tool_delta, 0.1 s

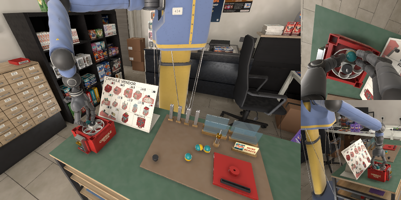R -377 523 591, -1 100 1, 19 -1 98, 28, tips 0 -25 175, 15 24 177, -15 25 178. Base. Camera 650, -1 55 84, 100 2 0

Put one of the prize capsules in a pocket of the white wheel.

R498499486500500500502t500499501i500501500m500499500 B500500500
